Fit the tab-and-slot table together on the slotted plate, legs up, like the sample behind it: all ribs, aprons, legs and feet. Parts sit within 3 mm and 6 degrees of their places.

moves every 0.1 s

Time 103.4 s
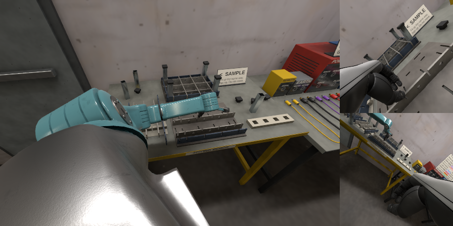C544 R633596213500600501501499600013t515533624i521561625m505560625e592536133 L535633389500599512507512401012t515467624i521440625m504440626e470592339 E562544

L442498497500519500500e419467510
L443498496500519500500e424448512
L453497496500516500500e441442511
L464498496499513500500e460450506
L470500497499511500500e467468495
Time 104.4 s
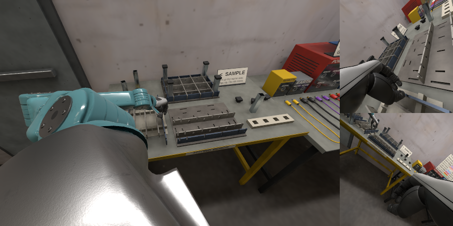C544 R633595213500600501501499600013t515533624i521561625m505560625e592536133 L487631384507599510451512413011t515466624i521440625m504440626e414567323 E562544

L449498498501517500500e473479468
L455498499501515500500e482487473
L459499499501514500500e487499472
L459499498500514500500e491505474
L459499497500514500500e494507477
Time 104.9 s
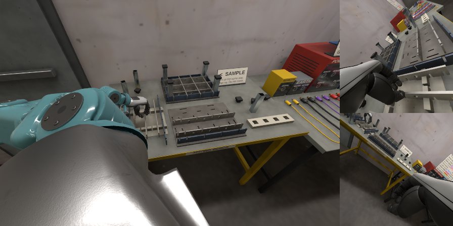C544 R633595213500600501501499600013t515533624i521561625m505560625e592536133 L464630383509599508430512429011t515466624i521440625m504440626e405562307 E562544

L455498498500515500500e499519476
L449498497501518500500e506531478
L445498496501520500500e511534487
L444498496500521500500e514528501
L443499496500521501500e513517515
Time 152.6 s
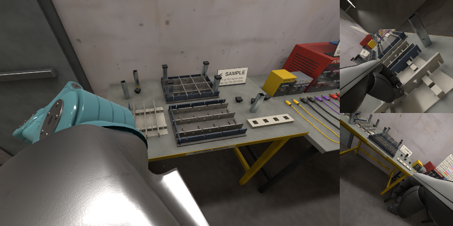C544 R633595213500600501501499600013t515533624i521561625m505560625e592536133 L422639380505600502402505481000t515461624i521447625m504446625e414577313 E562544

Lm500508496
hold
hold
L500496500
L500491500
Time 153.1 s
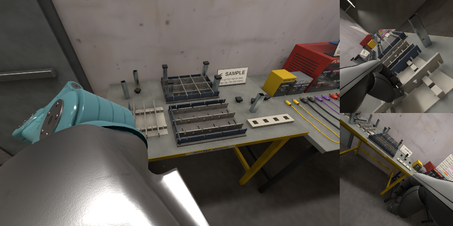C544 R633595213500600501501499600013t515533624i521561625m505560625e592536132 L422638380505600501402505481000t515462624i521447625m503447625e414577312 E562544

L500482500
L501473500
L503464501
L508461502e494492497
L525472507e502503501
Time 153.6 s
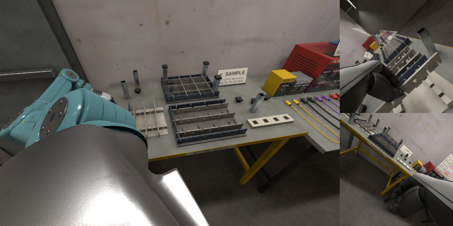C544 R633596213500600501501499600013t515533624i521561625m505560625e592536133 L424623380505600502402505481000t515461624i521447625m503447625e411573310 E562544

L542488512e508509507
L552497516e510509511
L553498516e511506514
L553499514e511505515
L554499512
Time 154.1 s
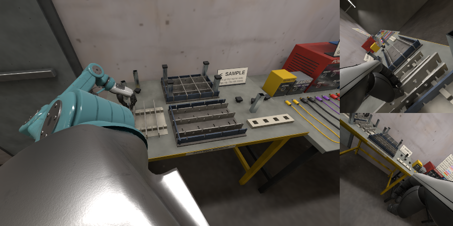C544 R633595213500600501501499600013t515533624i521561625m505560625e592536133 L450622388505600501402505481000t515461624i521447625m503447625e415576316 E562544

L555499509
L555498506
L555498502
L555498498
L555498495
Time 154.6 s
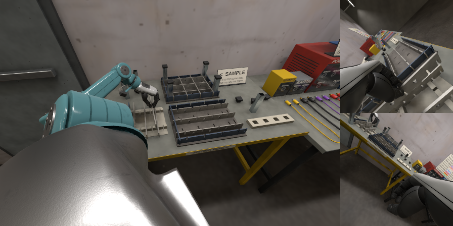C544 R633595213500600501501499600013t515533624i521561625m505560625e592536132 L479622390504600501402505481000t516461624i521447625m503447625e422578324 E562544

L555499492
L554499489e512497515
L553498487
L551498487
L547499488
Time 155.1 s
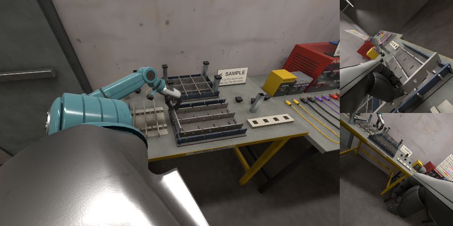C544 R633595213500600501501499600013t515533624i521561625m505560625e592536133 L507622385504600501402505481000t516461624i521447625m503447625e429578332 E562544

L535505491
L522511495
L510512498
L503510499500500500500
L500506499
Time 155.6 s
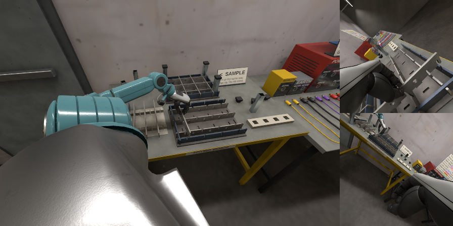C544 R633595213500600501501499600013t515533624i521561625m505560625e592536133 L515627383504600501402505481000t516461624i521447625m503447625e434579335 E562544

hold
hold
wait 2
L500499500500501499500
L500500500t501481492m501507497
L500500501499501499500
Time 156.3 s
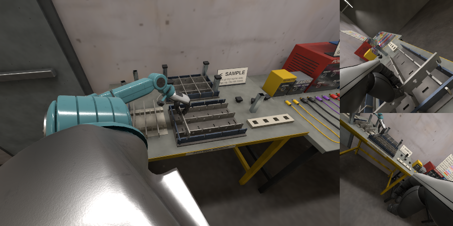C544 R633595213500600501501499600013t515533624i521561625m505560625e592536133 L515628383505600501402506482000t516461624i521447625m503447625e434579335 E562544

L499501500499502499500
L499501500500503499500
L499502500500502499500
L500503500499502499500
L500507500
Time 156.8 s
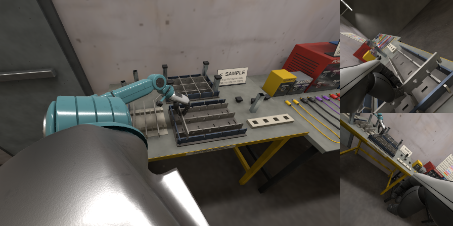C544 R633595213500600501501499600013t515533624i521561625m505560625e592536133 L515629383507600500401507485000t516461624i521447625m504447626e435580335 E562544

L500510500
L500510500
L500506500
hold
hold
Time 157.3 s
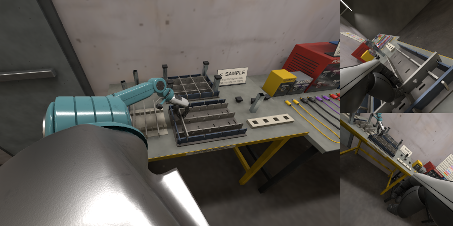C544 R633595213500600501501499600013t515533624i521561625m505560625e592536132 L515633383507600500401507486000t516461624i521447625m504447626e436582334 E562544

L500499500
hold
hold
L500499500501500500500
L500499499
L500500499501499500500
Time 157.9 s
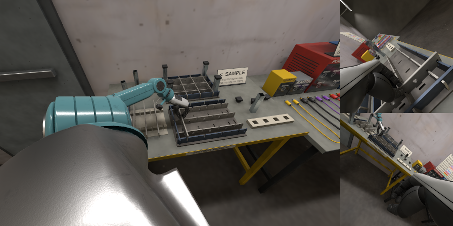C544 R633595213500600501501499600013t515533624i521561625m505560625e592536133 L515634383507600501401507486000t516461624i521447625m504447626e435582334 E562544

L500500499501499499500
L500502499
L500503500501500500500
L500504500
L500503500
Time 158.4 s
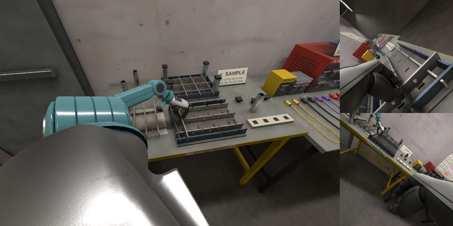C544 R633595213500600501501499600013t515533624i521561625m505560625e592536132 L515635383508600502401508485000t515461624i521447625m504447626e435583333 E562544

L500502500
hold
hold
L500500500t500491497i499506498m500504498
Lt500501500i500501500m500501500
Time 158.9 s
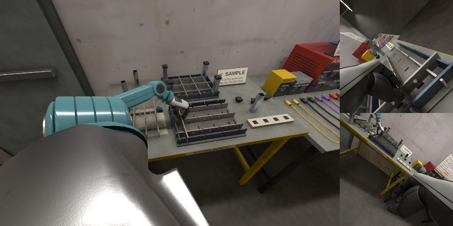C544 R633595213500600501501499600013t515533624i521561625m505560625e592536133 L515636383508600502401508485000t515461624i521446626m503447626e436583333 E562544

Li500499500m500499500
Lt500502500i500499500m500498500
Lt500502500i500498500m500497500
Lt500505500i500494500m500493500
Lt500505500
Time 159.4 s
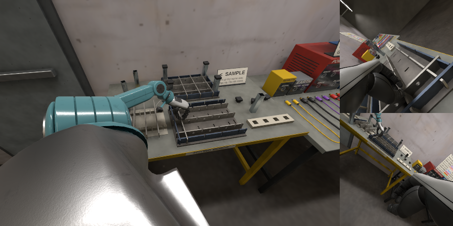C544 R633595213500600501501499600013t515533624i521561625m505560625e592536133 L515636383508600502401508485008t515465624i521442626m504441626e436583333 E562544

Lt500505500m501497499
hold
Lt500503501
L500498500
L499494500
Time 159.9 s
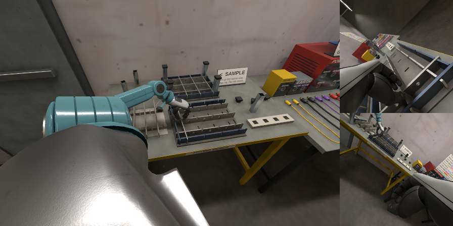C544 R633595213500600501501499600013t515533624i521561625m505560625e592536133 L515635383508600502401508485015t515470625i521440626m504440625e435583333 E562544

L496493499t500499500
L490497496t500497500
L489503496
L494507498
L499507500
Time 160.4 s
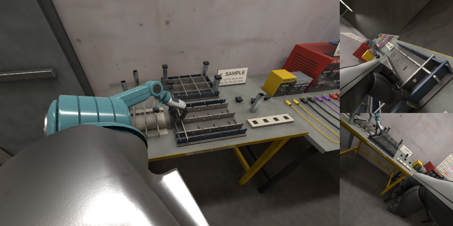C544 R633595213500600501501499600013t515533624i521561625m505560625e592536133 L512636382508600502401508485012t515467625i521440626m504440625e433583331 E562544

hold
L500500500
L500497500
L500490500
L500483500
L500482500
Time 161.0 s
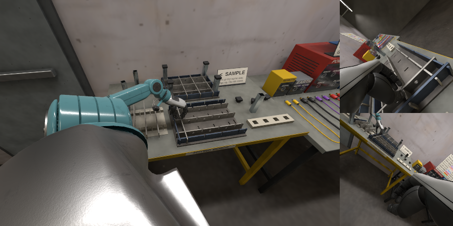C544 R633595213500600501501499600013t515533624i521561625m505560625e592536133 L512633382508600502401508485012t515467625i521440626m504440625e432582332 E562544

L500486500
L500491500
hold
hold
hold
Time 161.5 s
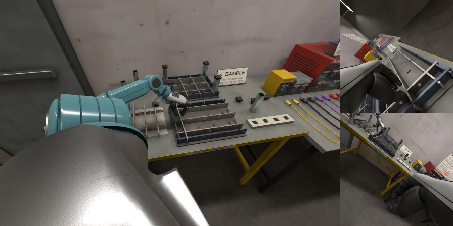C544 R633595213500600501501499600013t515533624i521561625m505560625e592536133 L512628382508600502401508485012t515467625i521440626m504440625e431580332 E562544

B501500502
B505498509
B510496518
B516494527
B521492536
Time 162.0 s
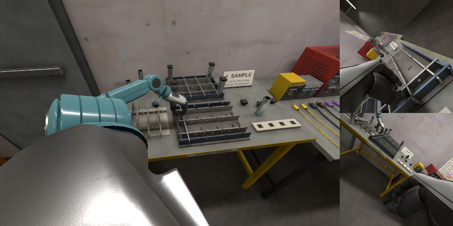C544 R633595213500600501501499600013t515533624i521561625m505560625e590536131 L512628382508600502401508485012t515467625i521440626m504440625e432580333 E562544

B526490545
B531489552
B535488559
B538487565
B541486570
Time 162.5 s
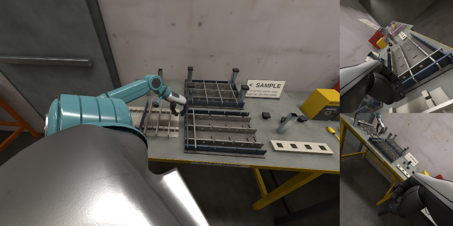C544 R633595213500600501501499600013t515533624i521561625m505560625e587536130 L512628382508600502401508485012t515467625i521440626m504440625e432580334 E562544

B544485574
B546484577
B547484579
B547485580
B547485580
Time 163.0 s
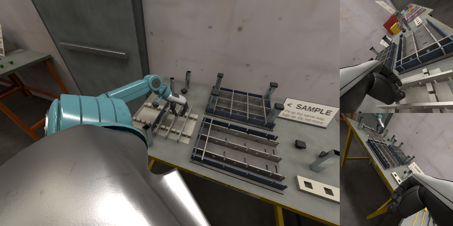C544 R633596213500600501501499600013t515533624i521561625m505560625e587536130 L512628382508600502401508485012t515467625i521440626m504440625e432580334 E562544

B546485579
B544485577
B542486573
B540486568
B537487562
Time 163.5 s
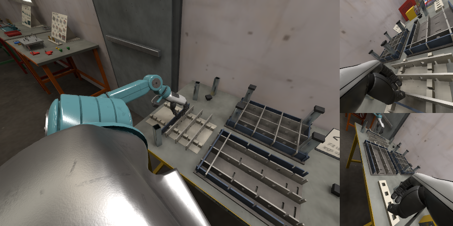C544 R633595213500600501501499600013t515533624i521561625m505560625e588536130 L512628382508600502401508485012t515467625i521440626m504440625e432580333 E562544

B533488556
L500500500 B528490549
B523491541
B519493532
B514495523
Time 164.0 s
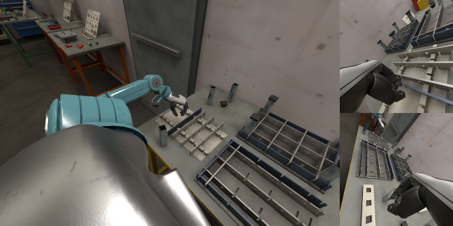C544 R632596213500600501501499600013t515533624i521561625m505560625e591536132 L512628382508600502401508485012t515467625i521440626m504440625e431580333 E562544

B508497514
hold
hold
hold
hold
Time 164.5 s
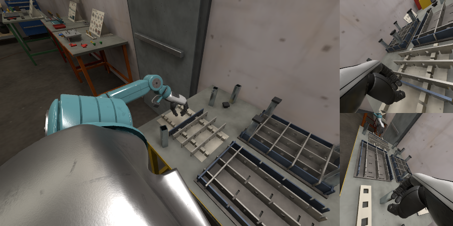C544 R633595213500600501501499600013t515533624i521561625m505560625e592536133 L512628382508600502401508485012t515467625i521440626m504440625e432580332 E562544

hold
hold
hold
E490500
E465500
E432500
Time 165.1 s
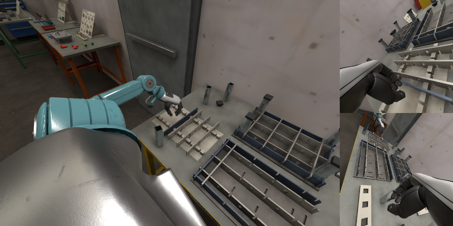C544 R634595223500600501493499600013t515533624i521561625m505560625e600536140 L500628382507600503403508477012t515467625i521440626m504440625e423580326 E557544

E401500
E383500
E381500
E397500
E429500
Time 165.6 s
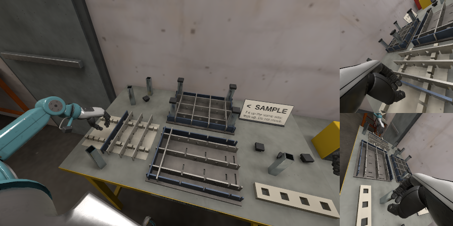C544 R616595297500600501439499580013t515533624i521561625m505560625e633536209 L416628356505600506432508427012t515467625i521440626m504440625e384580267 E523544

hold
hold
hold
hold
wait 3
L501498501500502500500
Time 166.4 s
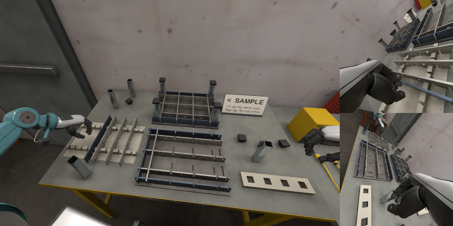C544 R609595307500600500433499574013t515533624i521561625m505560625e635536221 L405628348504600507438508422012t515467625i521440626m504440625e381580256 E518544

L503495502500505500500
L507496504500512500500
L510498505500519500500
L513499507499525501500
L515498508499529501500
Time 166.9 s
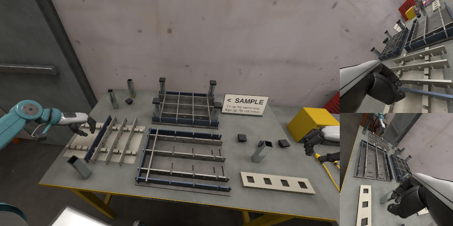C544 R609595307500600500433499574013t515533624i521561625m505560625e635536221 L410627350505600505420507440012t515467625i521440626m504440625e381578265 E518544

L516498509500531501500
L516499509500531500500
L515499508499531500500
L514500508499530501500
L512504507500525501500
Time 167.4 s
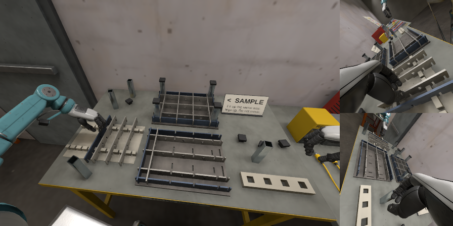C544 R609595307500600500433499574013t515533624i521561625m505560625e635536221 L417626354506600501401506491012t515467625i521440626m504440625e389577285 E518544

L511508506500519500500
L508511504500511500500
L504512502
L501509501
hold
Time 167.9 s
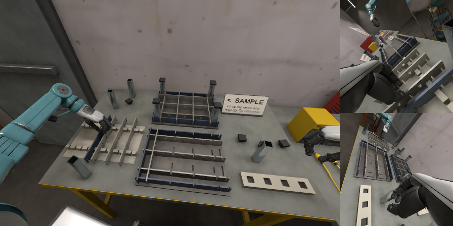C544 R609595307500600500433499574013t515533624i521561625m505560625e635536221 L421631356506600499401506510012t515467625i521440626m504440625e396578293 E518544

L500500500
hold
hold
L500505500
L500511500500500501500
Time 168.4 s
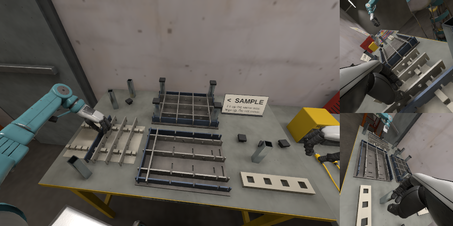C544 R609595307500600500433499574013t515533624i521561625m505560625e635536221 L421631356506600500401506509012t515467625i521440626m504440625e396579293 E518544

L500517501
L499518501
L500513501
hold
L500501500
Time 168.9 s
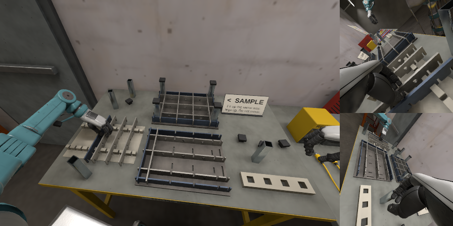C544 R609595307500600500433499574013t515533624i521561625m505560625e635536221 L421639356505600500401505509012t515467625i521440626m504440625e399581294 E518544

hold
Lt500494500i500506500m500504500
hold
Lt500494499i500507499m500505500
Lt500494499i500506499m500505500
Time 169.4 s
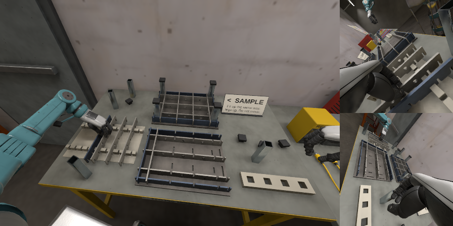C544 R609595307500600500433499574013t515533624i521561625m505560625e635536221 L420639356505600500401505509003t515462625i521445626m505444625e398581293 E518544

Lt500499500i500502500m500505500
Lt500496498i500504498m500501499
Lt501488496i499508497m500502498
Lt502480492i499512494m500504496
Lt502480492i499513494m500506497
L500499500i499514494
L500495500
L500490500
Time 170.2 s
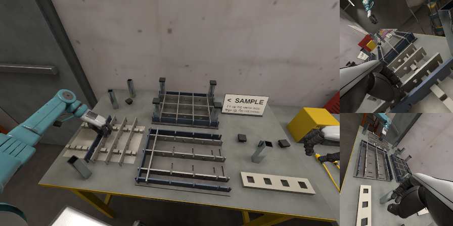C544 R609595307500600500433499574013t515533624i521561625m505560625e635536221 L421638356505600499401505509000t515460624i522446625m504445625e398581293 E518544

L500481500
L501473500
L504463500
L511461500
L529473500
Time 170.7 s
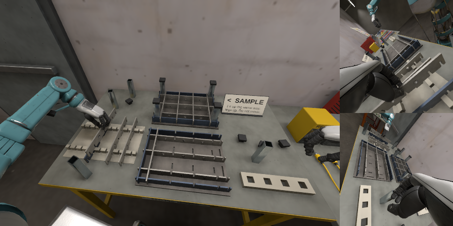C544 R610595307500600500433499574013t515533624i521561625m505560625e635536221 L424623356505600500401505509000t515460624i522447625m504445625e395577292 E518544

L547489500
L557498500
L558499500
L557499496
L557498494
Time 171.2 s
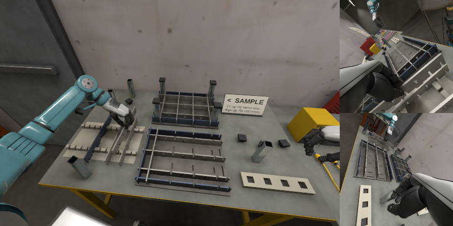C544 R609595307500600500433499574013t515533624i521561625m505560625e635536221 L453622356504600500401504509000t515460624i522447625m504445625e402582296 E518544

L556499490
L555499486
L554499481
L552498477
L550498474
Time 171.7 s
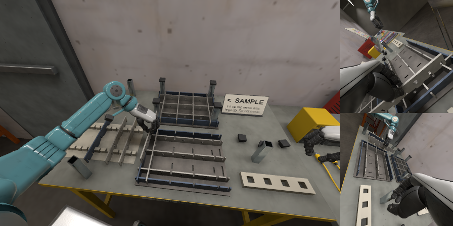C544 R609595307500600500433499574013t515533624i521561625m505560625e635536221 L481622347504600500401504509000t515460624i522447625m504445625e413589298 E518544

L549499472
L547499471
L543500473
L534504479
L523509485
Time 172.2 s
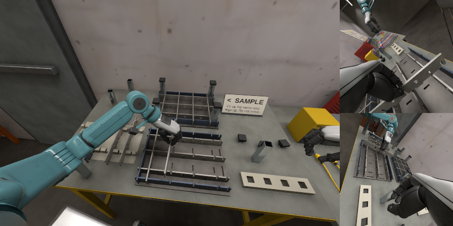C544 R609595307500600500433499574013t515533624i521561625m505560625e635536221 L502623335504600500401504509000t515460624i522447625m504445625e423595297 E518544

L511512492
L503510498
L500506500
Lt503481492m500507496
hold
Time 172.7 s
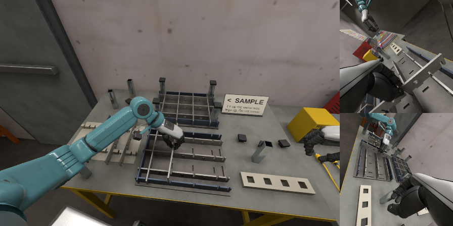C544 R609595307500600500433499574013t515533624i521561625m505560625e635536221 L504627333505600500401505509000t515460624i522447625m504445625e425597296 E518544

hold
hold
hold
L500500500500499500500
L500501499500498500500
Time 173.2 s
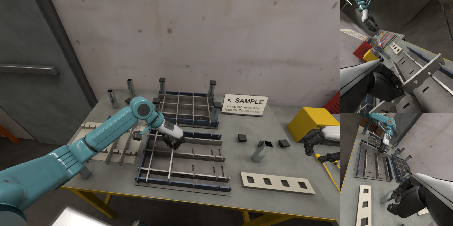C544 R609595307499600500433499574013t515533624i521561625m505560625e635536221 L504628333505600500400505509000t515461624i522447625m504445625e425597295 E518544

L499502499500497499500
L499502499501497499500
L499502500
L500503500500498500500
L500507500
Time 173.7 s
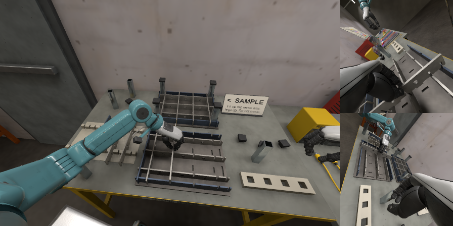C544 R609595307499600500433499574013t515533624i521561625m505560625e635536221 L504630333506600500400506504000t515461624i522447625m504445625e423598294 E518544

L500511499
L500510500
L500506500
L500502500
hold
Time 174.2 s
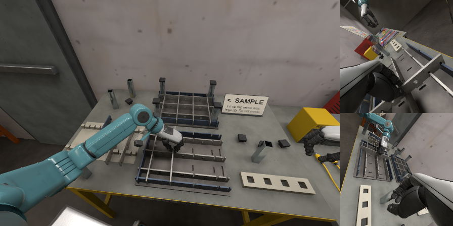C544 R609595307500600500433499574013t515533624i521561625m505560625e635536221 L504633333506600500400506504000t515461624i522447625m504445625e424599292 E518544

hold
L500499500
L500500500
L501500500500501500500
L501501500499501500500
L500501500499501500500
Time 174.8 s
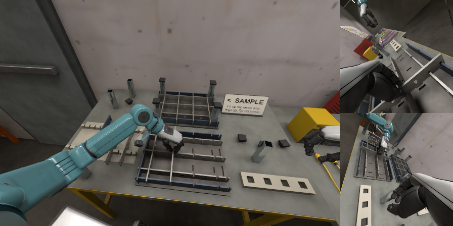C544 R609595307500600500433499574013t515533624i521561625m505560625e635536221 L504634333506600499400506505000t515461624i522447625m504445625e424599292 E518544

L500503500
L500504500
L500504499
hold
L500500500
hold
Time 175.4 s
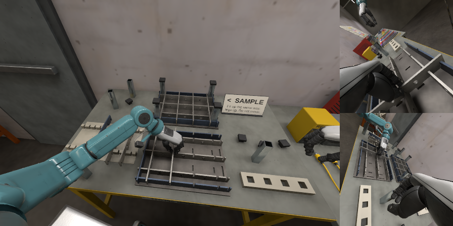C544 R609595307500600500433499574013t515533624i521561625m505560625e635536221 L504636333506600499400506505000t515461624i522447625m504445625e424599292 E518544

hold
L500500500t502490497i498507497m501504498
Lt500501500i500501500m500501500
Li500499500m500499500
Lt500502500i501499500m500498500
Lt500502500i500498500m500497500
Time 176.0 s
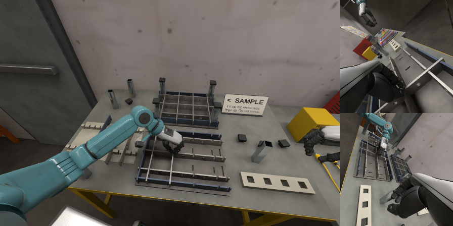C544 R609595307500600500433499574013t515533624i521561625m505560625e635536221 L504636333506600499400506505002t515462624i522446625m504444625e424599292 E518544

Lt500504500i500494500m500496500
Lt500504500
Lt500504500
Lt500503500
hold
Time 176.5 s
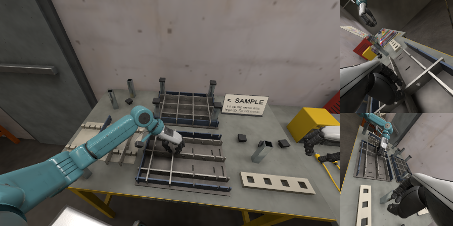C544 R609595307500600500433499574013t515533624i521561625m505560625e635536221 L504636333506600499400506505011t515466624i522440625m504440625e424599292 E518544

L500498500
L500494500
L496493500
L490497499t500499500i499500500
L490502498
